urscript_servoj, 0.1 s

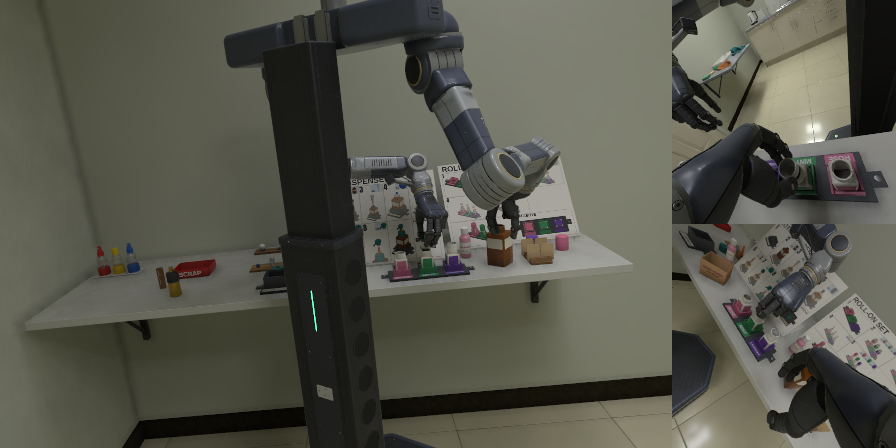R joints -59 -41 67 105 72 -73 -71, 304 -275 141, 0 0 -100, 49 87 0, 49, tips 15 15 124, 24 79 126, 7 79 125, -10 40 66, -22 39 59. L joints 14 32 -72 73 69 -82 -72, 303 -45 98, -14 10 -99, 54 84 1, 23, tips 15 -26 124, 24 -65 125, 6 -63 125, -10 -43 56, -22 -42 51. Torso joints 750. Base. Camera -987 -716 532, 77 59 -24, 58 -80 -12
servoj([-1.0211, -0.7086, 1.1626, 1.8358, 1.2495, -1.2663, -1.2393]) # right
rq_move(124) # right
set_thumb([0.015, 0.015, 0.124]) # right
set_index([0.024, 0.079, 0.126]) # right
set_middle([0.007, 0.079, 0.125]) # right
set_ring([-0.010, 0.040, 0.066]) # right
set_little([-0.022, 0.039, 0.059]) # right
servoj([0.2427, 0.5646, -1.2593, 1.2657, 1.1987, -1.4240, -1.2632]) # left
rq_move(195) # left
set_thumb([0.015, -0.026, 0.124]) # left
set_index([0.024, -0.065, 0.125]) # left
set_middle([0.006, -0.063, 0.125]) # left
set_ring([-0.010, -0.043, 0.056]) # left
set_little([-0.022, -0.042, 0.051]) # left
set_torso([0.750])
set_base([0.000, 0.000, 0.0000])

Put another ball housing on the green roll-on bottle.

set_index([0.024, 0.078, 0.126]) # right
set_ring([-0.010, 0.040, 0.065]) # right
set_little([-0.021, 0.039, 0.059]) # right
servoj([0.2325, 0.5550, -1.2588, 1.2315, 1.1953, -1.4028, -1.2886]) # left
rq_move(235) # left
set_thumb([0.016, -0.035, 0.122]) # left
set_index([0.023, -0.059, 0.124]) # left
set_middle([0.006, -0.061, 0.124]) # left
set_little([-0.021, -0.042, 0.051]) # left
